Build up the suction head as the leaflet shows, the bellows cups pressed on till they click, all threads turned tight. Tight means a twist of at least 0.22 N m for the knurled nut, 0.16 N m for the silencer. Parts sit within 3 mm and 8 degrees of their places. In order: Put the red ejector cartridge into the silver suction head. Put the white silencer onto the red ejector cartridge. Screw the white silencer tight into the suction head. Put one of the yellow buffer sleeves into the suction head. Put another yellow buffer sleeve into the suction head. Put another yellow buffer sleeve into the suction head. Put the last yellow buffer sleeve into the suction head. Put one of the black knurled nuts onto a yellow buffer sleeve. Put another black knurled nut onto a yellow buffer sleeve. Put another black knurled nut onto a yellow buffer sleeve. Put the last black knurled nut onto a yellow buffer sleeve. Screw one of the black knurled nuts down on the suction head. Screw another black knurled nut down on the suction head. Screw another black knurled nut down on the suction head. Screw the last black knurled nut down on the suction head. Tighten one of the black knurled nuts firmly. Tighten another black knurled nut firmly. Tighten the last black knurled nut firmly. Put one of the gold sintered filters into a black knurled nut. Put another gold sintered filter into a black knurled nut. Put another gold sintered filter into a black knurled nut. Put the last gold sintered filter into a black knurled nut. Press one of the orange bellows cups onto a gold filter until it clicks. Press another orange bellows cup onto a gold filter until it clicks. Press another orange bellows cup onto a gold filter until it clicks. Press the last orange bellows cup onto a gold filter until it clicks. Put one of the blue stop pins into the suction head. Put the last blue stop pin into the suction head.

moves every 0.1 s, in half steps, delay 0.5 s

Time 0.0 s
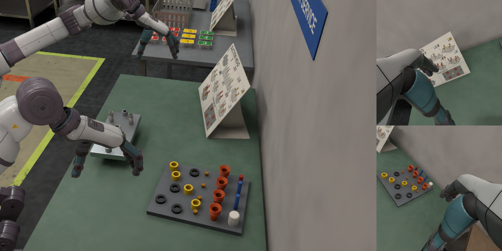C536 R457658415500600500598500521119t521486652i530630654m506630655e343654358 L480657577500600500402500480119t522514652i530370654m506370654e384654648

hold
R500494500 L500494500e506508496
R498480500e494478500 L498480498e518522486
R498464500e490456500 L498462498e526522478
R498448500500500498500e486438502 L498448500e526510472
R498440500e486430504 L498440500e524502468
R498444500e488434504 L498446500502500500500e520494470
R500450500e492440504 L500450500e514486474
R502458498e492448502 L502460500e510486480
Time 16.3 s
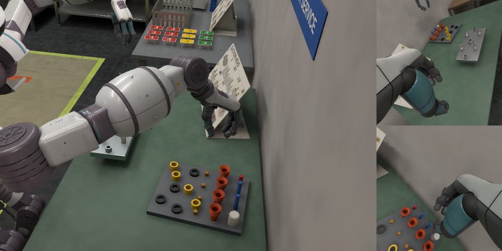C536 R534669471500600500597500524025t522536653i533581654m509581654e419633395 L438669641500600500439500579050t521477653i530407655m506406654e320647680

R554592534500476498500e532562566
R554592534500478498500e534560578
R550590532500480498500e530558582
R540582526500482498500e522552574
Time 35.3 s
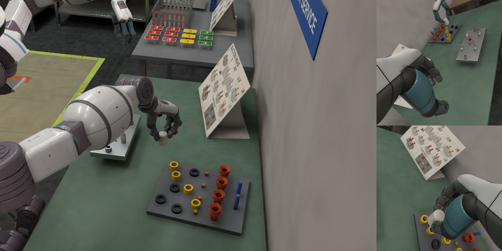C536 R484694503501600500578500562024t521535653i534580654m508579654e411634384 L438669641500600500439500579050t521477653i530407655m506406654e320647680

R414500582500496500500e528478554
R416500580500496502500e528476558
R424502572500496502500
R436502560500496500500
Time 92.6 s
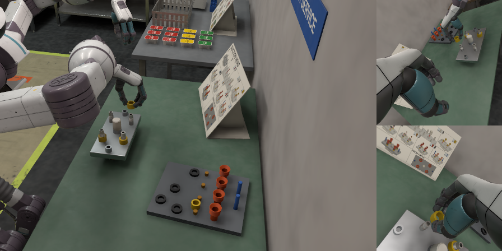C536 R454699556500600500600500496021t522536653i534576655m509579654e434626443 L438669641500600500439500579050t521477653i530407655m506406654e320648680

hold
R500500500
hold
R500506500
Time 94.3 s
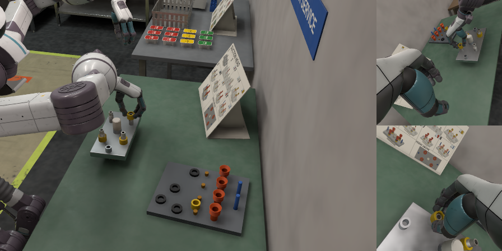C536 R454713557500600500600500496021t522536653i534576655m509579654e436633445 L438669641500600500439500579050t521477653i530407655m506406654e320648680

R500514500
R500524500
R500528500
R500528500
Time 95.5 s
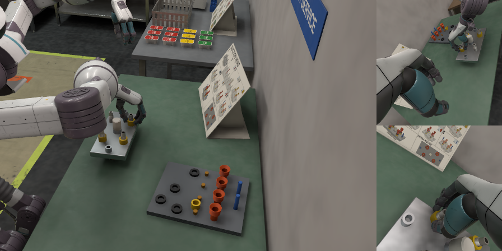C536 R454721557500600500600500496021t522536653i534576655m509579654e437637446 L438669641500600500439500579050t521477653i530407655m506406654e320648680

Rt500499500i500501500m500501500
hold
Rt500500499i500501499m500501499
R500498500t500499500i500501500m500501500
R500486500t500495500i500506500m500505500
R500468500t500491500i500512500m500509500
R500444500t500493500i499510500e492468494
R502428496t500497500i499505500m500504500e488458490
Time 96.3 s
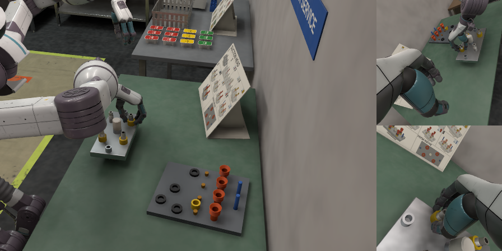C536 R454721557500600500600500496024t522534653i535577655m509580655e437637446 L438669641500600500439500579050t521477653i530407655m506406654e320648680

R518432474t500501500e486464464
R536454446500498500500m500499500e484478436
R552482420500496500500e482492414
R558504408500496500500
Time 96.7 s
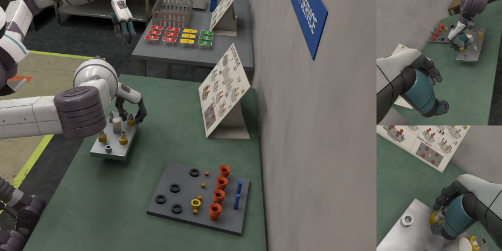C536 R454717557500600500600500496037t522528653i535586655m509586654e436634445 L438669641500600500439500579050t521477653i530407655m506406654e320648680

R562516404500496502500
R562516406500496500500t499500500
R562516408500494500500e474520412
R560518408e470514414
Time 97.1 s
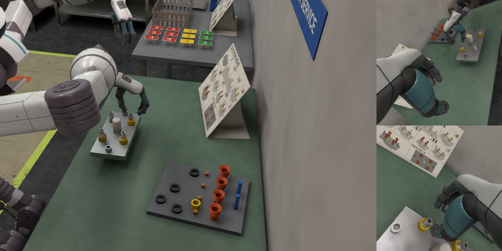C536 R459705551501600500600499497040t522528653i534588655m509588654e433629434 L438669641500600500439500579050t521477653i530407655m506406654e320648680

R560516406500496500500e468514418
R560516404500496500500e468520424
R562516406500496500500e468524428
R562518406500496500500e466522430
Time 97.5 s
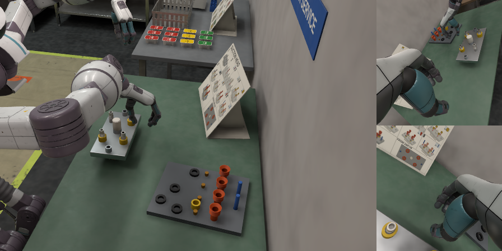C536 R471708531500600500600500500040t522528653i534588655m509588654e429633415 L438669641500600500439500579050t521477653i530407655m506406654e320648680

R562516406500494498500e466518438
R562516406e466516442
R560518406500496500500
R560514406500496500500
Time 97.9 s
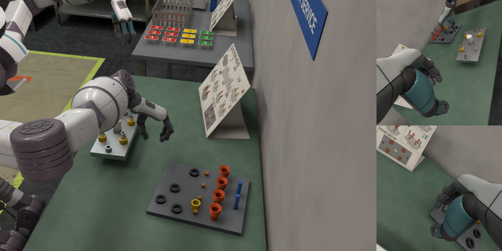C536 R482710515500600500600500503040t521528653i534588655m509588654e424636404 L438668641500600500439500579050t521477653i530407655m506406654e320648680

R562516406500496500500e472518458
R560516406500496500500e474514464
R560516408500496498500e478520468
R558518410500496498500e478522470
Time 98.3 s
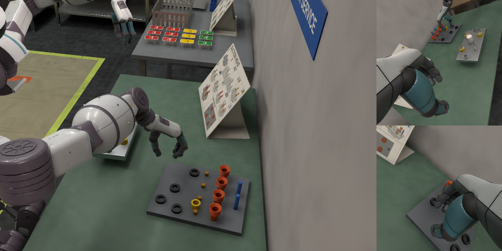C536 R496715494500600500600500507040t521528653i534588655m509588654e416641388 L438669641500600500439500579050t521477653i530407655m506406654e320648680

R552520422502496498500e486518478
R542530434500496500500
R526532462
R512530484
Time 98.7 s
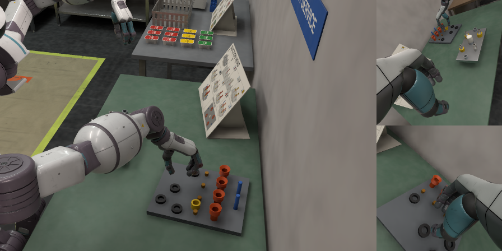C536 R507717477500600500600500510040t521528653i534588655m509588654e412643383 L438668641500600500439500579050t521477653i530407655m506406654e320648680

R502522498
hold
hold
hold
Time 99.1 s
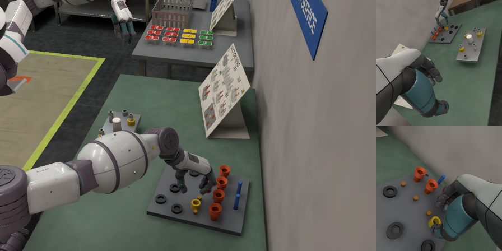C536 R517722461500600500599500513040t521528653i534588655m509588654e409648378 L438669641500600500439500579050t521477653i530407655m506406654e320648680

R500510500
R500520498
R500530498
R500532500
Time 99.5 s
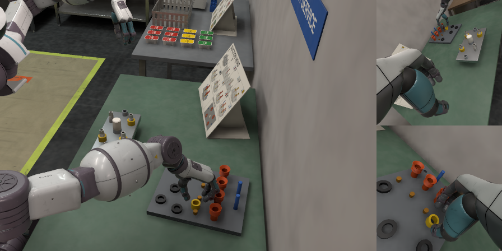C536 R519726459500600500599500513040t521528653i534588655m509588654e409650378 L438669641500600500439500579050t521477653i530407655m506406654e320648680

R500528500e502506502
R500520500
R500510500500498500500
hold
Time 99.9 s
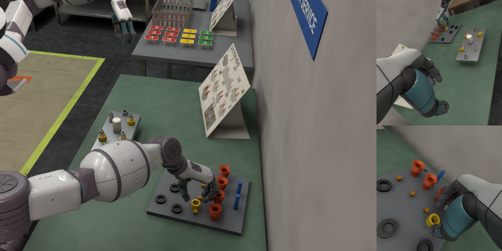C536 R519728459500600500599500513040t521528653i534588655m509588654e409651378 L438669641500600500439500579050t521477653i530407655m506406654e320648680

hold
hold
Rt500503500i500496500m500497500
Rt500504500i500494500m500495500
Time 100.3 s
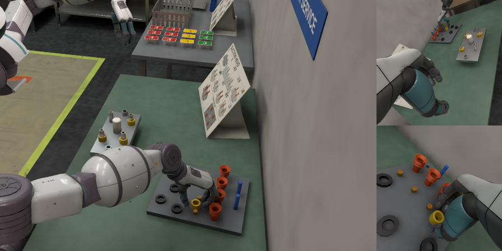C536 R519733459500600500599500513040t521528653i534588655m509588654e410653378 L438668641500600500439500579050t521477653i530407655m506406654e320647680

Rt500504500
Rt500504500i500494500m500495500
Rt500503500i500494500m500495500
Rt500503500i500494500m500495500
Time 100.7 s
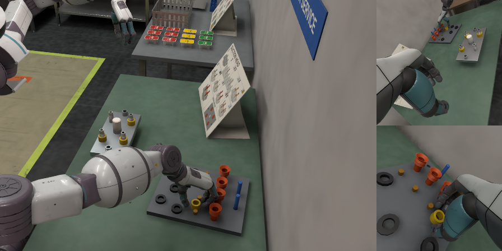C536 R519734459500600500599500514040t521528653i534588655m509588654e410654378 L438669641500600500439500579050t521477653i530407655m506406654e320647680

Rt500504500i500494500m500495500
Rt500499500i500500499m500495500
Rt500501500i499497499m500499500
Rt501508498i499495498m500498498
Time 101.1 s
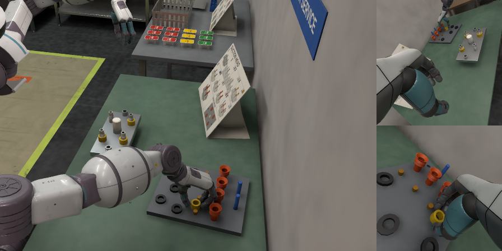C536 R519734459500600500599500514030t521532653i534582655m509583654e410654378 L438669641500600500439500579050t521477653i530407655m506406654e320647680

Rt501515496i499492498m500496497
Rm500496498
R500492500t501513497
R500476502m499495498
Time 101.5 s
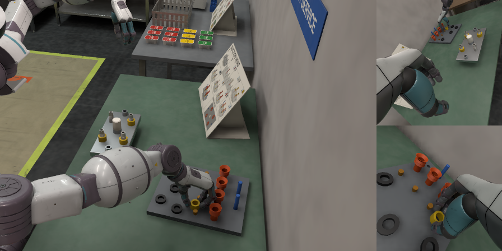C536 R519734459500600500599500514024t521533653i534577655m509578655e410654378 L438669641500600500439500579050t521477653i530407655m506406654e320647680

R490456512
R476444528500502500500
R458438548500504500500t501513497i498492498e498462502
R444440568500504500500t501514497m500494498e502458510
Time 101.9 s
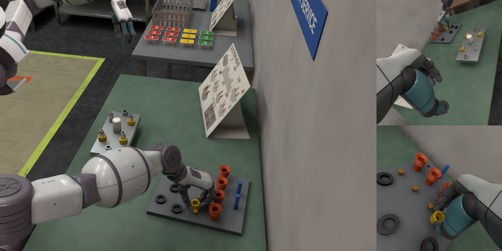C536 R519734459500600500599500514022t521535653i534577654m509577654e410654378 L438669641500600500439500579050t521477653i530407655m506406654e320647680

R436446578500504500500t501516496i498491498m500493498e506464514
R434446582500504500500i498491497e510464520
R432448582500504502500e512460524
R432448582500504502500m500493497
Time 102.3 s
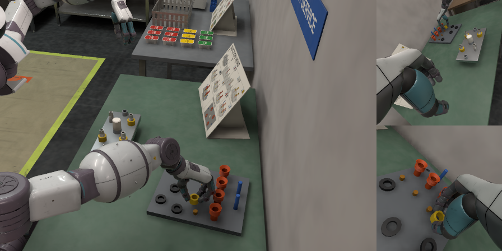C536 R517727461500600500599500513021t521535653i534576654m508577654e409651378 L438669641500600500439500579050t521477653i530407655m506406654e320648680

R434446582500504502500
R432452582500504502500e518462536
R432454582500504502500e520456544
R430458584500504502500
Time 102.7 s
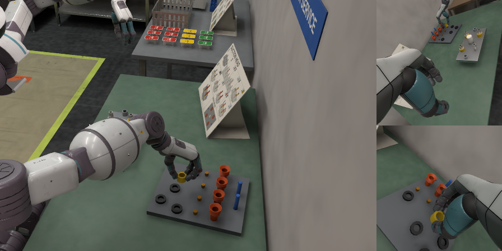C536 R505715476501600500599499510021t521535653i534576655m508577654e410643380 L438669641500600500439500579050t521477653i530407655m506406654e320648680

R428462586498504500500
R426472588498504500500e528466558
R426476590500504502500e530466568
R428482590500504502500e530468572
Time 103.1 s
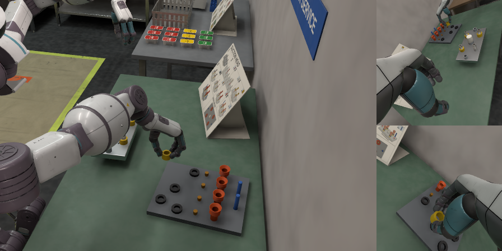C536 R489704494501600501600499507021t521535653i534576655m508577654e414633388 L438669641500600500439500579050t521477653i530407655m506406654e320648680

R426490588500504502500e530472578
R426496590500504500500e530472588
R424500590500504500500e530476592
R424504590500504500500e530484598
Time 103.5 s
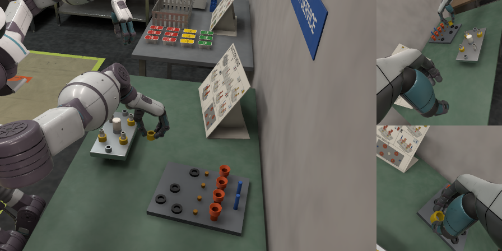C536 R476697509501600500600499504021t521535653i534576655m508577654e418628396 L438669641500600500439500579050t521477653i530407655m506406654e320648680

R426506590500504502500e526484602
R426508590500504502500e524488604
R430506586500504500500e518486604
R434506578e512488598
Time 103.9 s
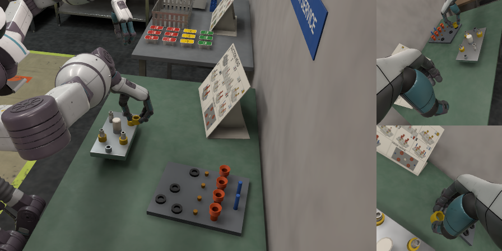C536 R461695527501600500600499501021t521535653i534576655m508577654e424622412 L438669641500600500439500579050t521477653i530407655m506406654e320648680

R448508562500502500500
R462516544500502502500
R476524528
R488532516
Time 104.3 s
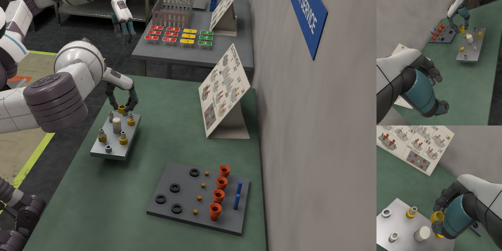C536 R446696545500600500600500498021t521535653i534576655m508577654e429619432 L438669641500600500439500579050t521477653i530407655m506406654e320648680

R496536506
R498536502
R498528500
R500514500
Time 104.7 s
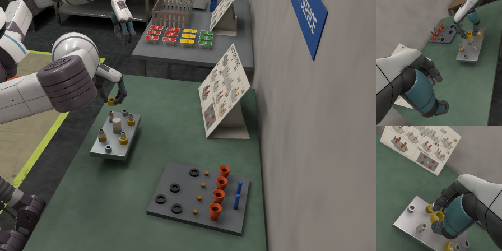C536 R435697558500600500600500496021t521535653i534576655m508577654e431617448 L438669641500600500439500579050t521477653i530407655m506406654e320648680

hold
Rt500516496
hold
hold
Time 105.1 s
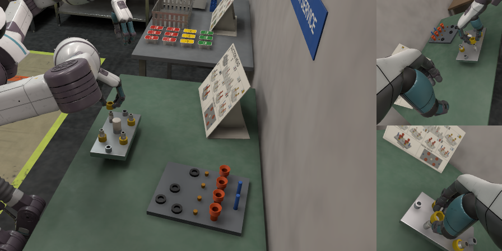C536 R433705560500600500600500496021t521535653i534576655m508577654e433622453 L438669641500600500439500579050t521477653i530407655m506406654e320648680

R500506498
R502510498e498498506
R502516498
R500518500
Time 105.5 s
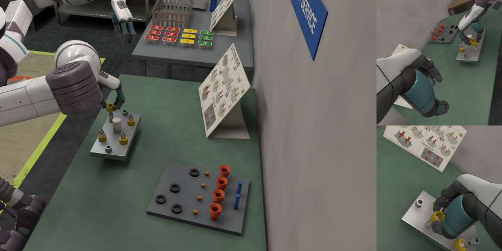C536 R433706560500600500600500496021t521535653i534576655m508577654e433623453 L438669641500600500439500579050t521477653i530407655m506406654e320648680

R500524500
R500522500
R500520500
R500516500
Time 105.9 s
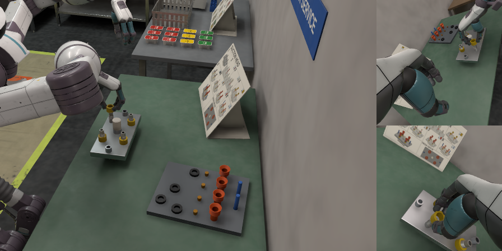C536 R433707560500600500600500496021t521535653i534576655m508577654e433623453 L438669641500600500439500579050t521477653i530407655m506406654e320648680

R500510500
R500504500
hold
hold
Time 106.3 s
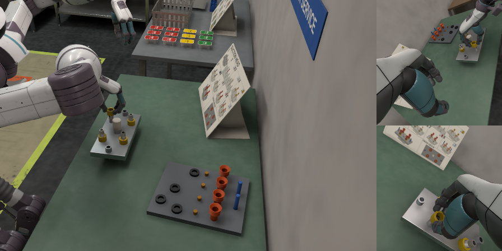C536 R433712560500600500600500496021t521535653i534576655m508577654e434625453 L438669641500600500439500579050t521477653i530407655m506406654e320648680

R500510500
R500520500
R500528500
R500528500e510534500
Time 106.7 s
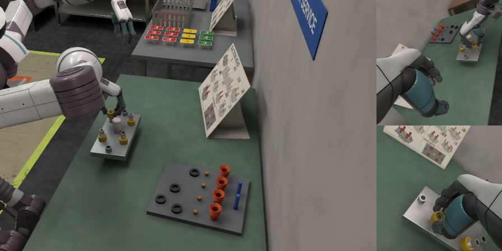C536 R433713560500600500600500496021t521535653i534576655m508577654e434626454 L438669641500600500439500579050t521477653i530407655m506406654e320648680

R500526500e512544498
R500522500e510544500
R500512500e506528500
hold
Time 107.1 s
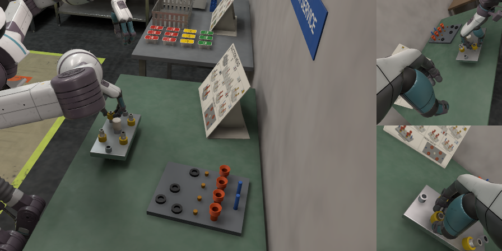C536 R433716560500600500600500496021t521535653i534576655m508577654e435627454 L438669641500600500439500579050t521477653i530407655m506406654e320648680

hold
hold
R500502500
Rt500508498i499496499m500497499
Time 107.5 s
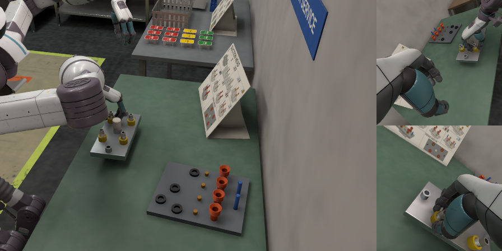C536 R433721560500600500600500496021t520535653i534576654m508577654e437635454 L438669641500600500439500579050t521477653i530407655m506406654e320648680

R500500500t500501500i500500501m500499500
Rt500499500i500501500m500501500
hold
Rt500499500i500501499m500501500
Ri500501500m500501500
R500492500t500495500i500506500m500506500
R500476500t501491500i500513500m500511500
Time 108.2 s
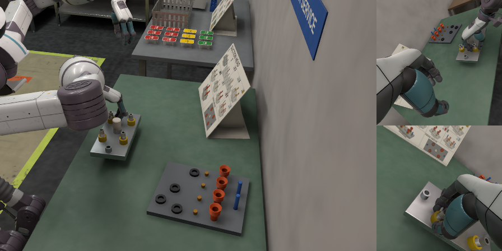C536 R433721560500600500600500496023t520534653i534577655m508578654e437636454 L438669641500600500439500579050t521477653i530407655m506406654e320648680

R500452500t501491500i500513500m501512500
R500428500t501496500i500508500m501507500e488458492
R510414486i500502500e484448472
R528412464498496500500t500501500
R544428444500494500500t500501500
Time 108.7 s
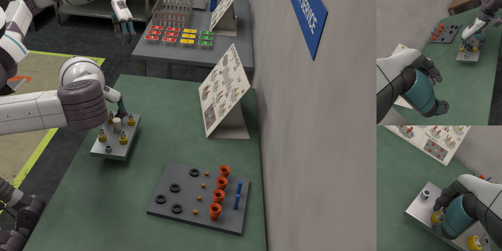C536 R433720560500600500600500496027t520532653i534579655m508580654e437636454 L438669641500600500439500579050t521477653i530407655m506406654e320648680

R552450436500492500500
R546480446
R528510470
R510522490
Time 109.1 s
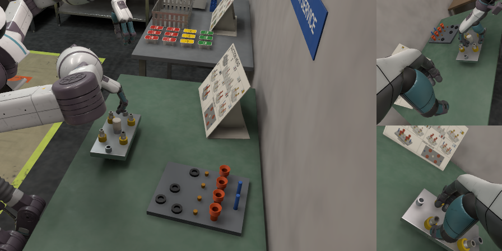C536 R435705558500600500600500496046t521525653i534591655m509591654e434626447 L438669641500600500439500579050t521477653i530407655m506406654e320648680

R502516500
Re498494500
hold
hold
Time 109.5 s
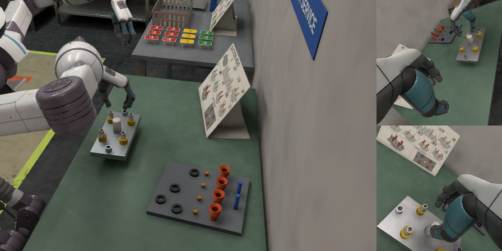C536 R443697548500600500600500500045t521525653i534591655m509591654e432625434 L438668640500600500439500579050t521477653i530407655m506406654e320648680

hold
hold
Rt500499500i499501500m500499500
Rt500491502i498511502m499489496
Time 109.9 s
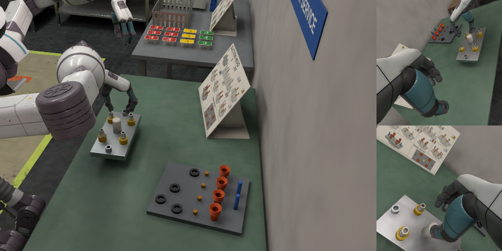C536 R444700547500600500600500501045t521525653i534591655m509591654e432627433 L438669641500600500439500579050t521477653i530407655m506406654e320648680

Rt500477502i495525502m498474476
Rt501470500i494533499m499466452
Rt501471497i493527496m500476446
Rt500480496i492515496m501490464
Rt500489498i494506498m501497488
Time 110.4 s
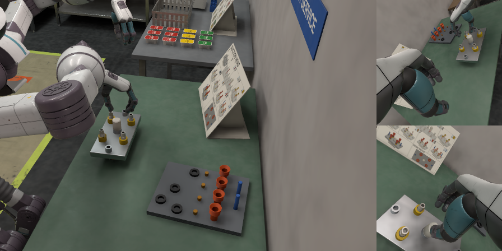C536 R444700547500600500600500500045t521525653i533591655m509590654e432626433 L438669641500600500439500579050t521477653i530407655m506406654e320648680

Rm500500496
hold
R502500498t500507502i500498501
R508504490t500510501i500495501m500500499
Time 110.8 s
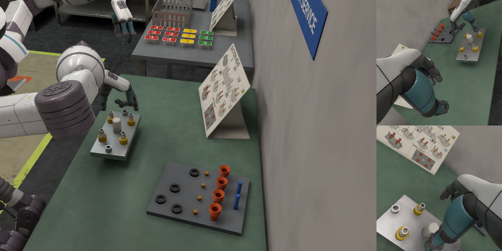C536 R444700546500600500600500500077t522493653i526626654m508555602e432626433 L438669641500600500439500579050t521477653i530407655m506406654e320648680

R518510478t500512501i500492502
R530516464t500512500i500491501
R540518454t500511500i500490501
R546522444t500511500i500490500e488518440
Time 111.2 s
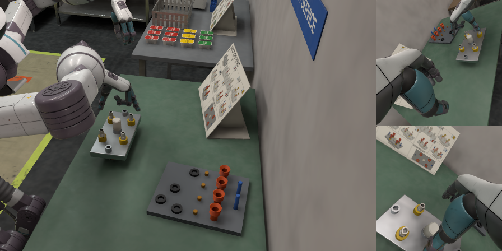C536 R444700546500600500600500500086t522486652i521629653m508555594e432626433 L438669641500600500439500579050t521477653i530407655m506406654e320648680

R552526436500502500500t500510499i500490500e484516434
R556526432t500510494i500489500
R558528430500502500500t501512486i500489494
R560528428t502511483i501489489
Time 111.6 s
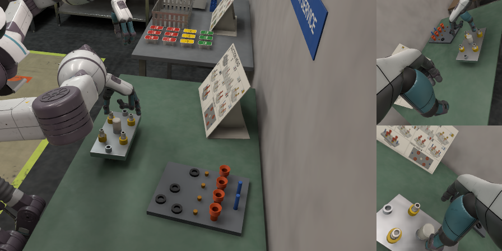C536 R449702542500600500600500500066t522501653i522620655m508555593e431628429 L438669641500600500439500579050t521477653i530407655m506406654e320648680

R560530428500502500500t501505489i502490484e478524436
R560530428t501504492i501497491e476520440
R560530428i501497492e476520446
R558532428500502500500t501503497i500500501e476524446
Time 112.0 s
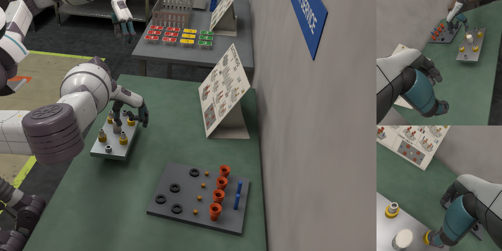C536 R461708527500600500600500500042t522516648i522604654m508555593e428633413 L438669641500600500439500579050t521477653i530407655m506406654e320648680

R560528428t500505498i500496501m500500498e476524450
R560528428t500499500i501498497m501500500e476526452
R560530428500502498500t500500502i501496497m500500499e478526458
R560528428t500503502i501494497m500500496e478518462
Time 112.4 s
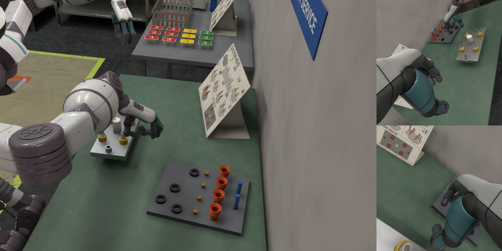C536 R472713514500600500600500499031t524523635i523595640m508555593e424637404 L438669641500600500439500579050t521477653i530407655m506406654e320648680

R558530430t500499500i500501499m500500501
R556528434500502500500t500500499i500501499m500500501
R550532438t500497499i500504499m500500503
R542532448t500498499i500502499e488520480
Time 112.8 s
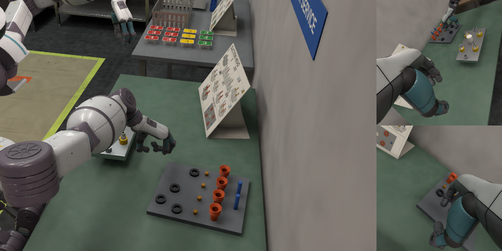C536 R484719500499600500600501498027t524526633i524591638m509555592e420642394 L438669641500600500439500579050t521477653i530407655m506406654e320648680

R534534458500502498500e492518486
R522530476e496516492
R508530490e500514498
R502516498
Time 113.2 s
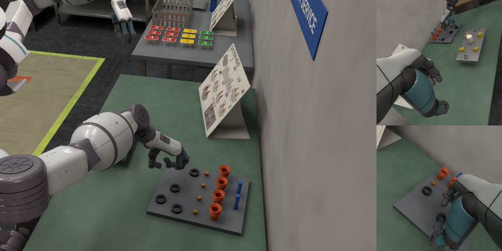C536 R495725486499600499600501497026t524526634i525591636m509555592e416646387 L438669641500600500439500579050t521477653i530407655m506406654e320648680

hold
hold
hold
R500508498
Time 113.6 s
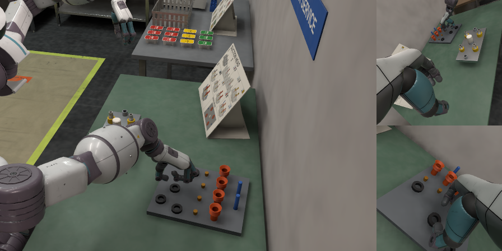C536 R501732479500600500600500496029t524524633i525592635m508555593e414651384 L438668641500600500439500579050t521477653i530407655m506406654e320648680

R500520496502498502500
R500530496
R500530498
R500526500
R500520502
